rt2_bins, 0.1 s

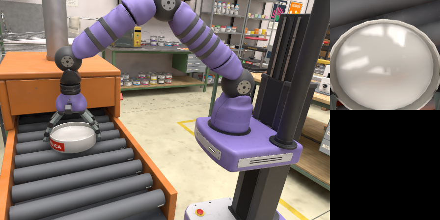R 626 -50 102, 0 0 -100, 100 -3 0, 126, tips 18 -80 143, 18 80 143, -18 78 144, -18 -80 144. Camera 575 701 485, -31 -88 -36, -95 30 8

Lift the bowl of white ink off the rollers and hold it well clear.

0 129 124 128 128 128 128 0 128 131 129 128 121 131 128 122 130 128 136 131
